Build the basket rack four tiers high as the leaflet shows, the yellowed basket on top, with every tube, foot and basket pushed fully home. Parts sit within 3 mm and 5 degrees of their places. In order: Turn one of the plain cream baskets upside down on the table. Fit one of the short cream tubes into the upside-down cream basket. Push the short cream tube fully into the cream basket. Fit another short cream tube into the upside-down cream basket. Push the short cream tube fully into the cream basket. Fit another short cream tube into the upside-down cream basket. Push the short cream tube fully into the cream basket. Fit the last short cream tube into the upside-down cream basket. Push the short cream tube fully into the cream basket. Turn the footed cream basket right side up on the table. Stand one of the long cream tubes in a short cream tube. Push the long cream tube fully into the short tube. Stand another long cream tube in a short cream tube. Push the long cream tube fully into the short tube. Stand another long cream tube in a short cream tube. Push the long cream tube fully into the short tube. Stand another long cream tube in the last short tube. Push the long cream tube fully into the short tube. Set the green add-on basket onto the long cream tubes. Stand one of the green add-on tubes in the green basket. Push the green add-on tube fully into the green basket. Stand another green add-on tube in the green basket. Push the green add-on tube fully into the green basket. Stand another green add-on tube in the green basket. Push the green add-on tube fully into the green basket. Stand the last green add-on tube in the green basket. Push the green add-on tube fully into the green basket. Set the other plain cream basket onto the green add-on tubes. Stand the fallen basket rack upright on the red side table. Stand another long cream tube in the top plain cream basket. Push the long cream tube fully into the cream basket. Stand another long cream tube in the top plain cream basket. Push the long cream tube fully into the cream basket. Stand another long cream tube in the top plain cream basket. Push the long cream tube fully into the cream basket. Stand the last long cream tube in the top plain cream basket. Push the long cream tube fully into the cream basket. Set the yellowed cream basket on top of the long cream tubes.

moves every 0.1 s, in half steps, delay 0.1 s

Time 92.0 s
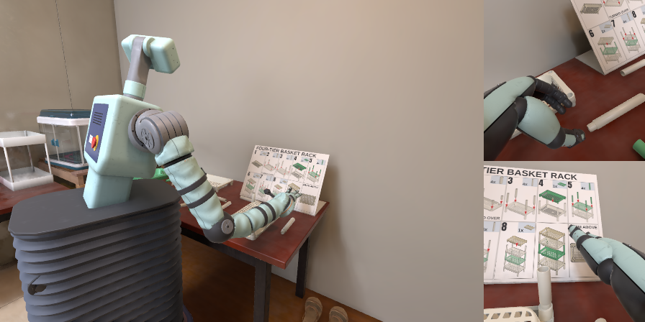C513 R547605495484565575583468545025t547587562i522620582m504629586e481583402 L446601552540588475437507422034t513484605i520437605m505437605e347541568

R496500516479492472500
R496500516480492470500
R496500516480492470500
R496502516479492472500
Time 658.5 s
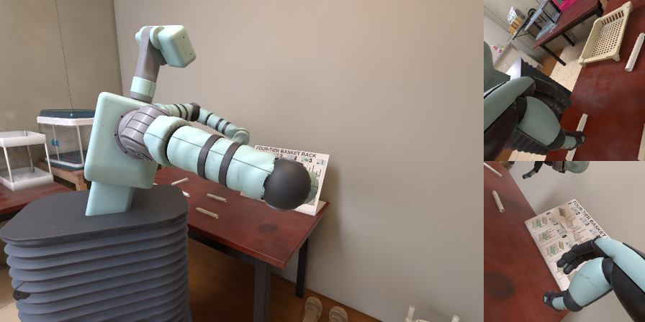C513 R537584451501592539502461592038t513514604i520565606m505565606e513531347 L472578526491599496593510534038t512486604i520435605m505435605e436509556

L498496499
hold
hold
L497498501
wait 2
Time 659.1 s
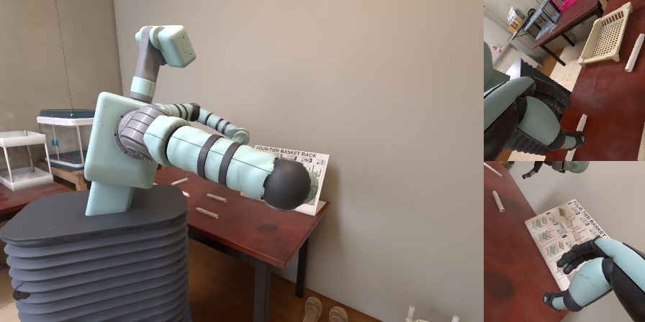C513 R537584451501592539502461592038t513514604i520565606m505565606e513531347 L471578526491600496593510535038t512486604i520435605m505435605e436509556

hold
Re496520500
R496496500e486550498
Re476570501
Re470580505
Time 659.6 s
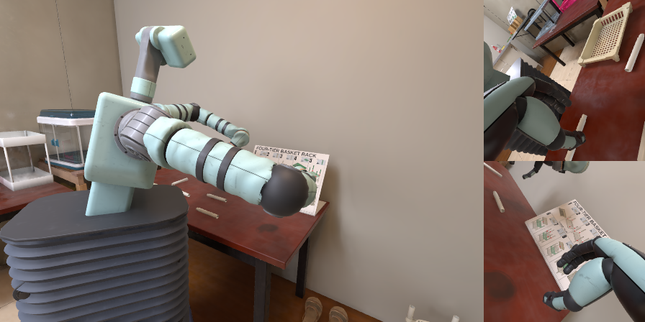C513 R537583451500592538502462592038t513514604i520565606m505565606e512536346 L471579526491600496593510535038t512486604i520435605m505435605e436509556

Re466584514
R500498500e463586521
Re459582531
Re458580539
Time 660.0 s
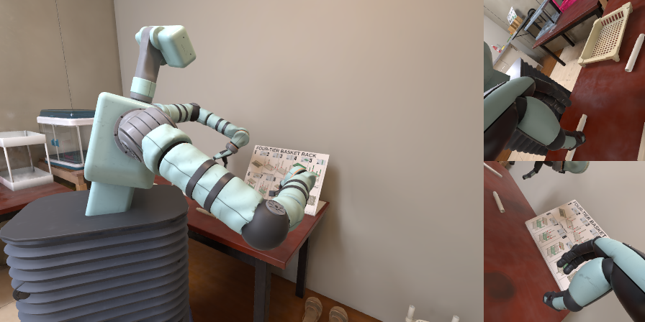C513 R537583451500592539502461592038t513514604i520565606m505565606e504553348 L471578526491600496593510535038t512486604i520435605m505435605e436509556

Re456576549
Re460562549
hold
hold
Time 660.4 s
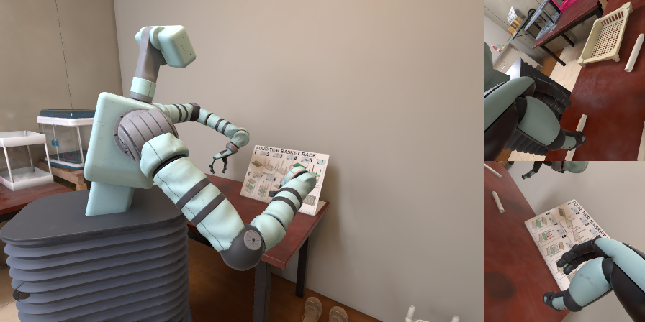C513 R537583451500592539503461592038t513514604i520565606m505565606e495569357 L471578526491600496593510535038t512486604i520435605m505435605e436509556

R498496499
hold
hold
B501498500
B503493501
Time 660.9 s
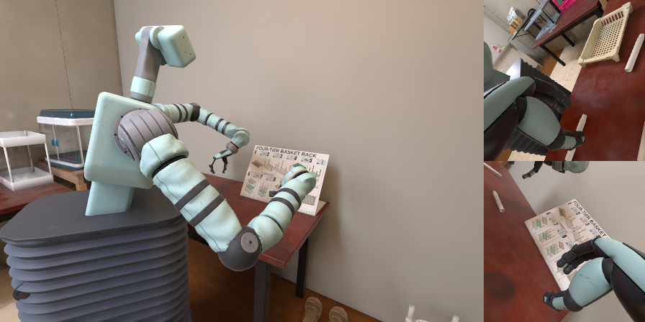C513 R537584451500592539502461592038t513514604i520565606m505565606e494570358 L471578526491600496593510535038t512486604i520435605m505435605e436509556

B507487502
B510481503
B513475504
B516470505
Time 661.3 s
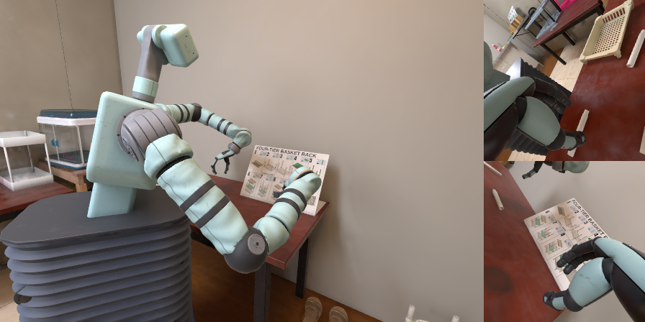C513 R541583448500592538502462592038t513514604i520565606m505565606e499570354 L475579523491600496593510535038t512486604i520435605m505435605e440509552

B519464505
B522459506
B524455507
B526450507
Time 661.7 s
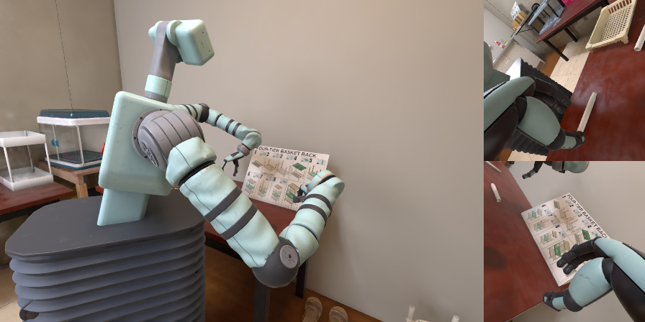C513 R554583439500592538500462592038t513514604i520565606m505565606e514570344 L487578512491600496593510537038t512486604i520435605m505435605e451509542

B528447508
B530444508
B531441508
B532439509
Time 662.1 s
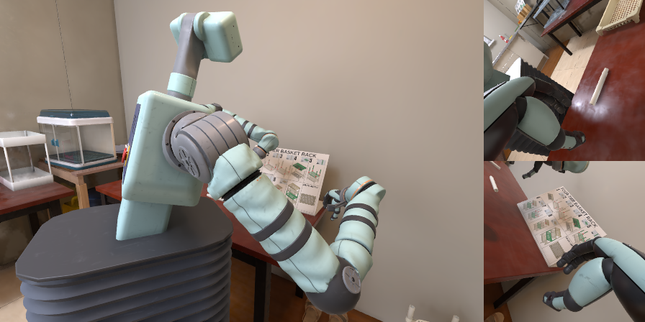C513 R574583426499592539498461592038t513514604i520565606m505565606e536570330 L505578497491600496592510539038t512486604i520435605m505435605e468509526

B533438510
B533438510
B533437509
B533438509
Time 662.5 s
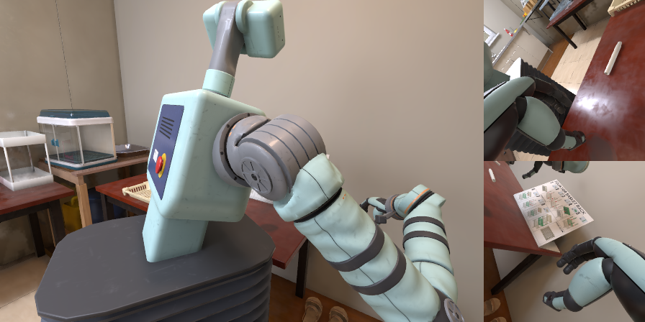C513 R598583411498592539495461592038t513514604i520565606m505565606e562570314 L526578480491600496590510541038t512486604i520435605m505435605e489509508

B532439509
B531441509
B530443509
B529446508
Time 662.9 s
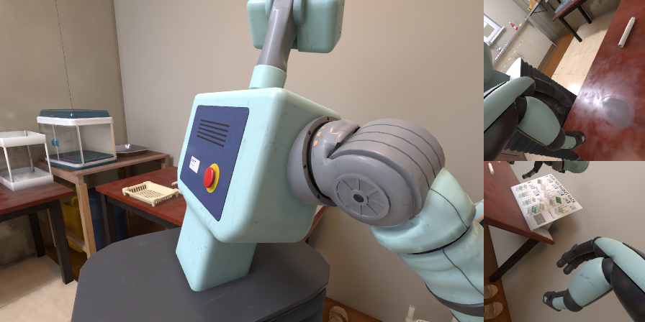C513 R622584396496592539493461592038t513514604i520565606m505565606e588570299 L548578464491600495589510544038t512486604i520435605m505435605e510509491

B527449507
B525453507
B523458506
L496498500 B520462505
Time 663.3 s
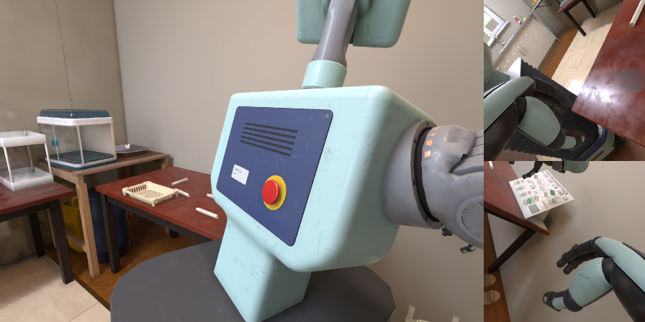C513 R642584385495592539491461592038t513514604i520565606m505565606e611570287 L567578451491600495588510546038t512486604i520435605m505435605e528509477

B517467505
B514473505
B511479503
B508485502
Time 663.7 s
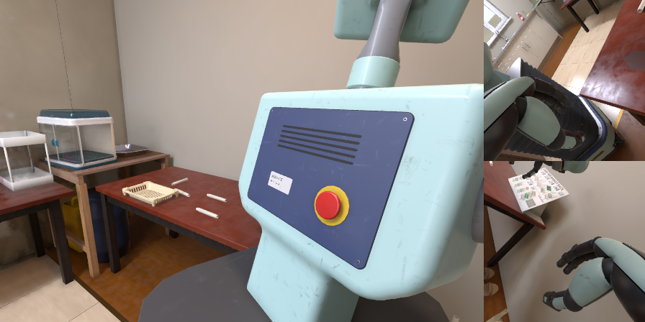C513 R655584377495592539489461592038t513514604i520565606m505565606e626570279 L580578442491600495587510547038t512486604i520435605m505435605e540509468

B505491502
B503496501
B508497500
B519493499
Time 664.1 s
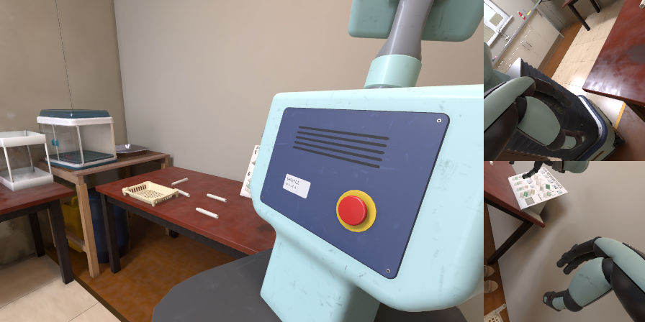C513 R660583375495592538489461591038t513514604i520565606m505565606e631570277 L583578440491600495587510548038t512486604i520435605m505435605e544509465

B531488499
B542484500
B550482500
B554480499
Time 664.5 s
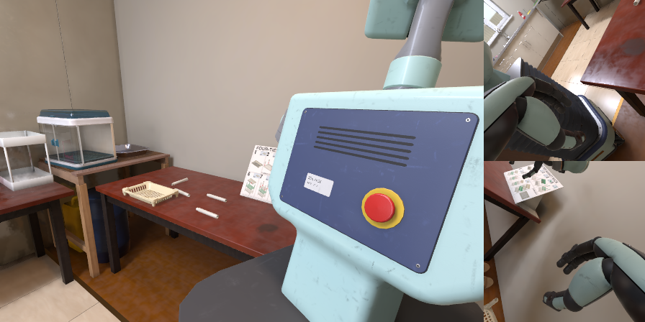C513 R673583378495592538489461592038t513514604i520565606m505565606e644570279 L597579442492600495587510548038t512486604i520435605m505435605e558509467

B554480499
B551481500
B545483500
B537487500
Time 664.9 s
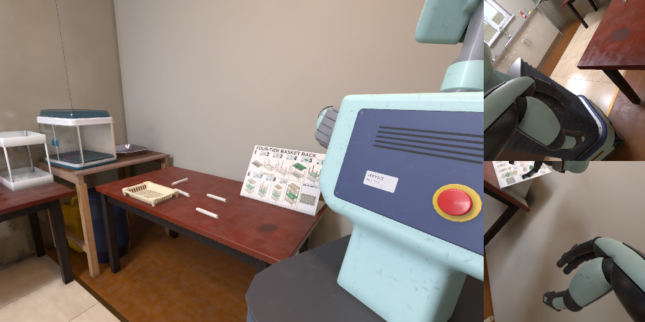C513 R698584382495592538489461592038t513514604i520565606m505565606e669570283 L622579446491600495587510548038t512486604i520435605m505435605e582509471

B526491499
B512495499
hold
hold
